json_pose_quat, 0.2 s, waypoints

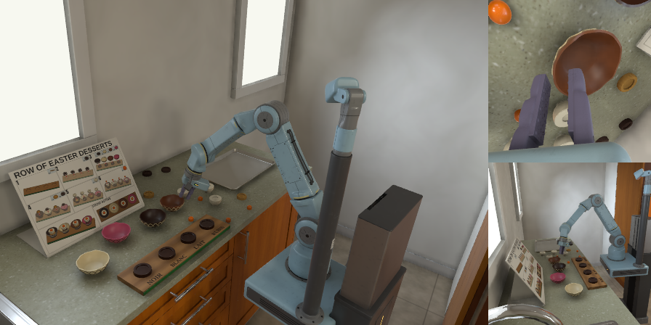R 570 146 90, 24 30 -92, 58 72 39, 19. Base. Camera -422 1034 884, 56 -71 -43, -76 -64 7
{"arm": {"position": [0.570, 0.146, 0.090], "rotation": [0.067, 0.324, 0.925, 0.185], "gripper": 0.019}, "base": [0.000, 0.000, 0.000]}

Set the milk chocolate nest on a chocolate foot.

{"arm": {"position": [0.587, 0.125, 0.073], "rotation": [0.067, 0.325, 0.925, 0.185]}}
